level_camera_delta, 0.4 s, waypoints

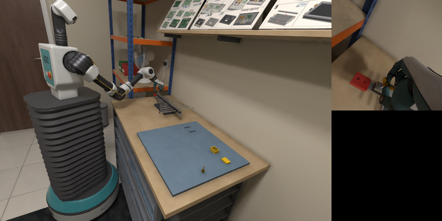R -25 444 1335, 4 100 3, 90 -5 44, 3, tips 17 33 107, 19 57 108, 6 45 63, -10 43 56, -22 42 51. Base. Camera 542, 4 42 91, 100 -9 0

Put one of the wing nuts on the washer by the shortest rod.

R500511500500500500497t500504498i501494496m500500500r500499500l501499501 B500500500
